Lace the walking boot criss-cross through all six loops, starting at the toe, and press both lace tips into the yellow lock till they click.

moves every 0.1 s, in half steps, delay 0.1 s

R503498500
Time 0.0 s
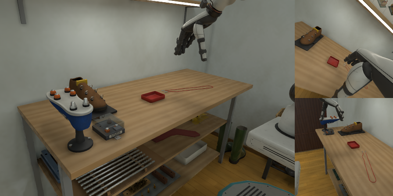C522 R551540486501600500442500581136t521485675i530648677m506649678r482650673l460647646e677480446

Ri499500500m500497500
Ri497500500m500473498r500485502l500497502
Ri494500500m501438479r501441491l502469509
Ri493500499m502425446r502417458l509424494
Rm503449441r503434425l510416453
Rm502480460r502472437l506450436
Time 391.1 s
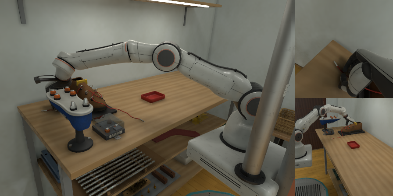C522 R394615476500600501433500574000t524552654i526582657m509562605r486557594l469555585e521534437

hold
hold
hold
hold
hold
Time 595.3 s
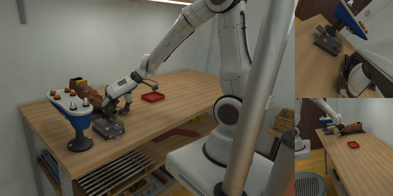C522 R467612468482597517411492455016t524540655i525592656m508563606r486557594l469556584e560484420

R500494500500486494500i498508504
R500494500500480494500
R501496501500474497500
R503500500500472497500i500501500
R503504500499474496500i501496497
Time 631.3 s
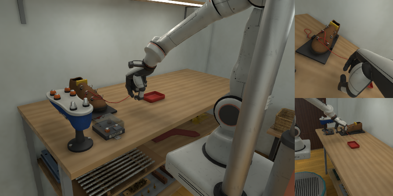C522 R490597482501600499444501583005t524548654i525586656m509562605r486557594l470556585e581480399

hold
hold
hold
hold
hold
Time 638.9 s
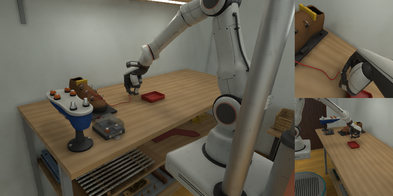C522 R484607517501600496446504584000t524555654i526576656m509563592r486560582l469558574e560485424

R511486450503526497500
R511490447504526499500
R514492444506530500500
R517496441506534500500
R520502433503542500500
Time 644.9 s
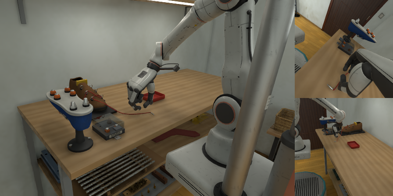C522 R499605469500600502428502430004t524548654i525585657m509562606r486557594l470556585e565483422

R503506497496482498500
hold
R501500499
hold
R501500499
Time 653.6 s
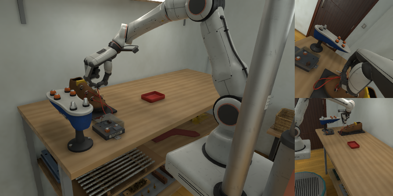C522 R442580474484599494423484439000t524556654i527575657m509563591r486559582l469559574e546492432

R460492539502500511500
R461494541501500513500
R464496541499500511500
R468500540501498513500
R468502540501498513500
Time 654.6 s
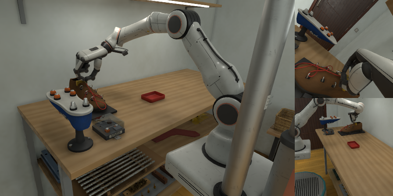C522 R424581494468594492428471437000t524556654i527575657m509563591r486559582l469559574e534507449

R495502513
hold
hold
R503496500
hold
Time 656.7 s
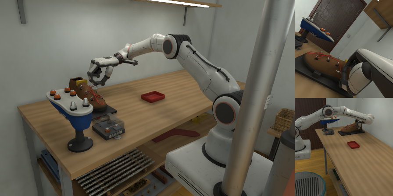C522 R434593511463589472431454445000t524556654i526575657m510563591r486559582l469559574e534527467

R526514522518504487500
R529512523516502485500
R530510521518500484500m500500499
R530510521516498485500
R527508518515498487500
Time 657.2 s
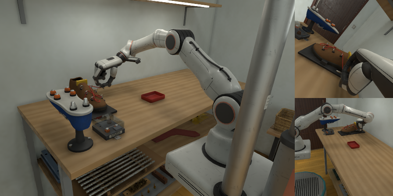C522 R442597519474596488425472440000t524556654i527575657m510563592r486559582l469558574e536523465

R521506514512498489500
R514502506507498493500
R508500503
R504498502501500499500
hold
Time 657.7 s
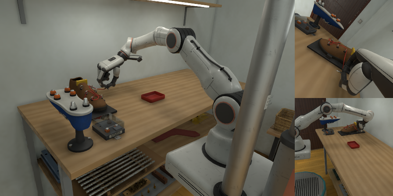C522 R447599522481598494424482438000t524556654i527575657m510563591r486559582l469558574e536522465

hold
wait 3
R500496497
hold
hold
hold
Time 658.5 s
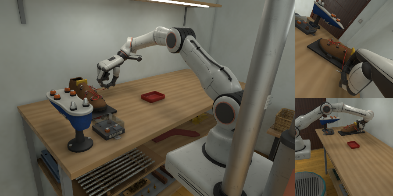C522 R446599522481598494424482438000t524556654i527575657m510563591r486559582l469558574e536522465

R507500502501502499500
R513500505
R518500505500506497500
R521500505502514496500
R517494498500522497500
R512486486499532499500
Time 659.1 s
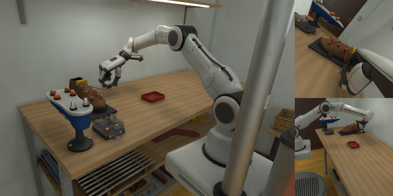C522 R450599523484599497419485444000t524556654i527575657m510563591r486559582l469558574e539516462

R504482475496542501500
R497476464496546504500
R490476463494548505500
R482474465490548507500
R473474465488546508500
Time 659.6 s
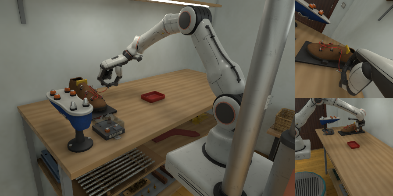C522 R449594516481598498403481482000t525556654i527575657m510563591r486559582l469558574e547498446

R470474467490544509500
R470474467491542511500
R470474467492538510500
R470478467497528508500
R470480470500520506500
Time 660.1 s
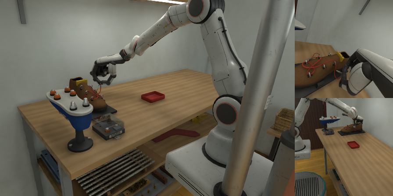C522 R440588507472596497406473523000t524556654i527575657m510563591r486559582l469558574e551490433

R472484472503512503500
R470484473506506503500
R471486475507502502500
R474486475507496499500
R476488476510482496500
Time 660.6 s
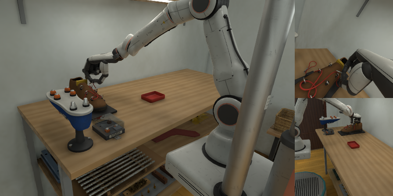C522 R432584501470595503409471529000t524556654i527575657m510563591r486559582l469558574e550489428

R476492479510470493500
R478494482510460491500
R481496482511454488500
R485498484511454488500
R488500484510452491500
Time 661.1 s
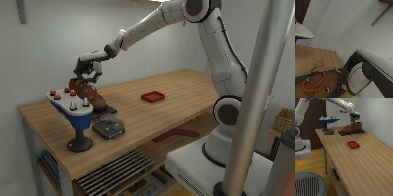C522 R425583495477597504403478494000t524556654i527575657m510563591r486559582l469558574e543494433

R498498486510450493500
R506498489513450496500
R512500489513452499500
R515502492513452499500
R517502495511456501500
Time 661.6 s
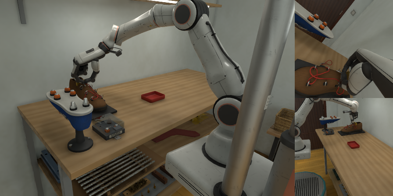C522 R425584492479598508415486449000t525556654i527575657m510563591r486559582l469558574e537500440

R520502498510462502500
R521502502507470502500
R521502505506478503500
R515500505503484503500
R511498503501490501500
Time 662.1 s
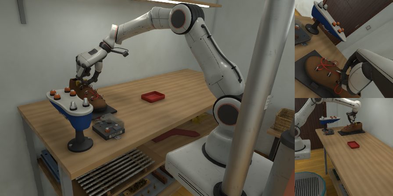C522 R429585492474596510434490426000t525556654i527575657m510563591r486559582l469558574e536502443

R507500502
hold
hold
hold
R498496504494500500500
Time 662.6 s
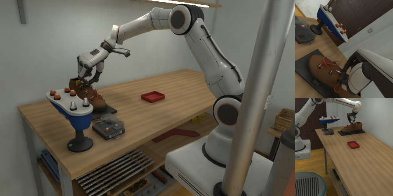C522 R430585492474596509436490424000t525556654i527575657m510563591r486559582l469558574e536502443

R495494510487502498500
R491494517480504496500
R486494523473506497500
R489496529469508498500
R494500532466508501500
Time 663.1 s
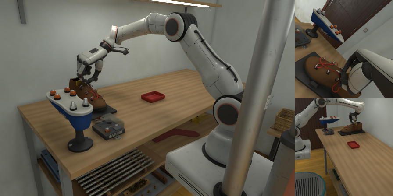C522 R427584496476597494433479429000t525556654i527575657m510563591r486559582l469558574e530514453

R504504534466506507500
R514510533470502511500
R522514534475502514500
R524518532481504515500
R525520531489506512500
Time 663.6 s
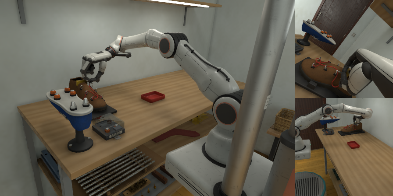C522 R429586504468590469433456440000t525556654i527575657m510563591r486559582l469558574e530530466

R527524530498508510500
R528524531508508500500
R530526533516506491500
R532524533519502485500
R534522531522498483500
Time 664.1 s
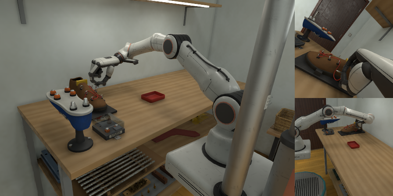C522 R437594513466591475430458442000t525556654i527575657m510563591r486559582l469558574e534528467

R535518530524496481500
R538512527522494483500
R538510527519492483500
R536510524518494484500
R530510521513496488500
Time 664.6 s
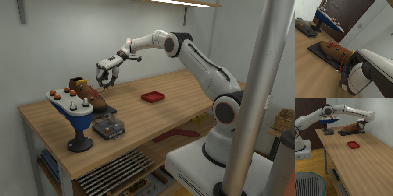C522 R447599522482598492429481433000t525556654i527575657m510563591r486559582l469558574e535527467

R526506517509496492500
R523504514506496495500
R522502512504496496500
R521502514503498494500
R519504512503498494500
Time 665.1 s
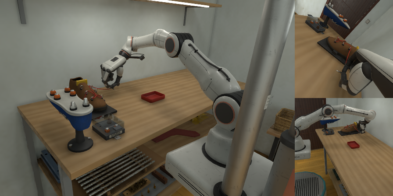C522 R454601527488599498430490429000t525556654i527575657m510563591r486559582l469558574e536528468

R512502508503498497500
R508500503
R506500500501500499500
hold
hold
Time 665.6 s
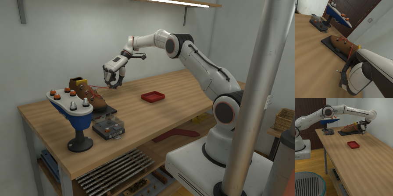C522 R457602529490599500431493428000t525556654i527575657m510563591r486559582l469558574e536528469

hold
R499494493499508501500
R496492487497516503500
R492488480496528504500
R489484470494540505500
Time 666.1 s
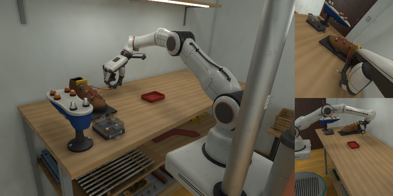C522 R456601527489599499425491435000t525556654i527575657m510563591r486559582l469558574e538521465

R488480465494546508500
R486480464494550508500
R483480464494550508500
R479476462492548510500
R475474463491546511500
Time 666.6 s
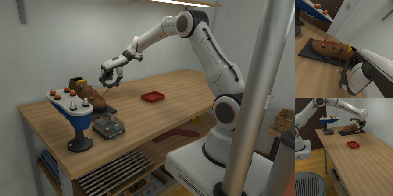C522 R450596518483599498405483475000t525556654i527575657m510563591r486559582l469558574e546501449

R469472463488546511500
R469470463488546511500
R469470463491542511500
R469474466494536508500
R468476467498528507500
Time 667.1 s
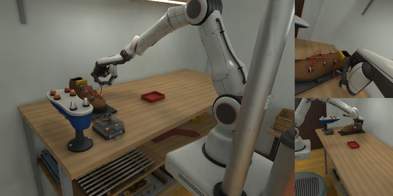C522 R441589508473596497405474518000t525556654i527575657m510563591r486559582l469558574e550491435

R469480469503518506500
R469482469504510504500
R469482472506504503500
R470484473508500500500
R473488473510488496500
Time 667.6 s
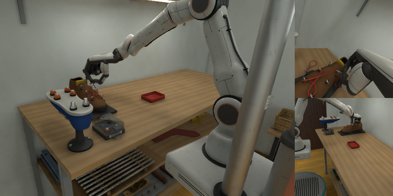C522 R432585501470595502409471529000t525556654i527575657m510563591r486559582l469558574e550489428

R476490476510472493500
R478494482509462489500
R480496483509454489500
R482498484511452488500
R489498485510452491500
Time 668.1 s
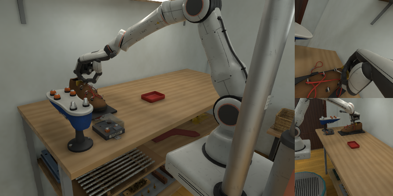C522 R425584495477597504403478496000t525556654i527575657m510563591r486559582l469558574e543494434

R498498486510452493500
R503500489512450495500
R509500489511450498500
R513500491511450501500
R516500494511452501500
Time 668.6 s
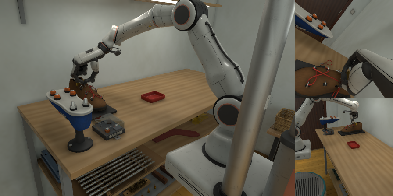C522 R425584492480598507414486450000t525556654i527575657m510563591r486559582l469558574e537500440

R517502498508456500500
R518504499506460500500
R518504502503466500500
R517502504500476500500
R513502502500486500500
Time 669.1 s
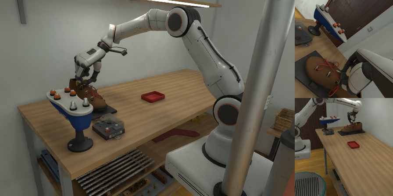C522 R428585491476597506439490421000t525556654i527575657m510563591r486559582l469558574e533506445

R508500500500492500500
hold
hold
R503498500
hold
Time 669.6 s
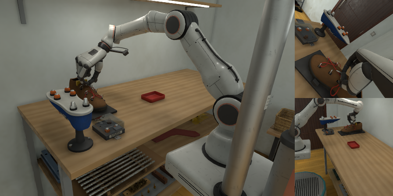C522 R429585492476597505443490418000t525556654i527575657m510563591r486559582l469558574e532507446

hold
R504500499499498499500
R507502499499496499500
R510504499499494499500
R513506499499492499500
R513508499500494497500
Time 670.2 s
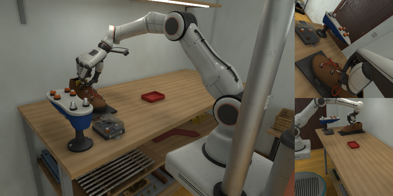C522 R431587491477597503447490416000t525556654i527575657m510563591r486559582l469558574e532508447

R513508499500496497500
R513506499
R511504501
R507502499
R507502499
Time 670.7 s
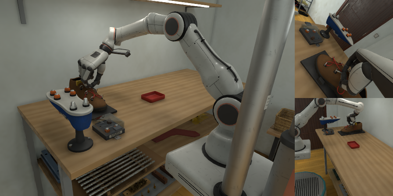C522 R433588491478597503448491415000t525556654i527575657m510563591r486559582l469558574e532508448

R504500499
hold
hold
hold
R504500499
R506500497
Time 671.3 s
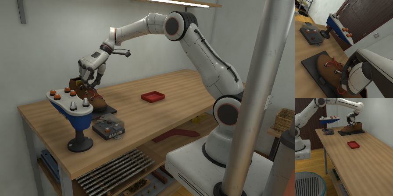C522 R434589491478598503448491415000t525556654i527575657m510563591r486559582l469558574e532508447

R507502496
R510504496
R512504495
R513504494
R512504492501500501500
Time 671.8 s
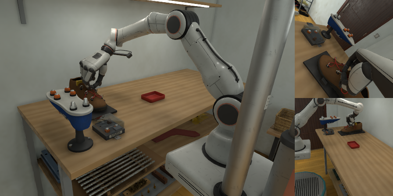C522 R436590490478598503448491415000t525556654i527575657m510563591r486559582l469558574e534506446

R510504493500502503500
R507500496500502503500
R506500497
hold
R503500497
